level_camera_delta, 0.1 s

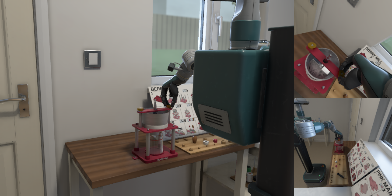R 104 221 1092, -1 100 -1, -64 0 77, 18, tips 14 31 123, 24 64 125, 6 65 125, -10 41 58, -21 41 52. Base. Camera 445, 0 18 98, 100 -2 0

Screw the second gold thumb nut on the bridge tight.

R498499500500553499485t503511497i499494498m500493498r499501499l500501499 B500500500
